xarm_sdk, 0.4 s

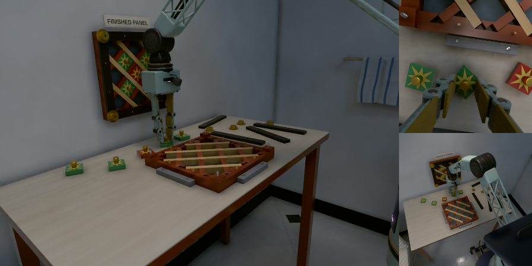R 875 197 46, 0 0 -100, 0 100 0, 38. Base. Camera 92 876 359, 64 -71 -29, -75 -66 -3
arm.set_servo_cartesian([874.6, 197.4, 45.8, 179.8, 0.0, -179.8])
arm.set_gripper_position(184)
base.move(0.0, 0.0, 0.0)

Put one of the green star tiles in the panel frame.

arm.set_servo_cartesian([874.4, 197.4, 46.2, 179.8, 0.0, -179.8])
arm.set_gripper_position(9)
base.move(-0.1, 0.0, 0.0)
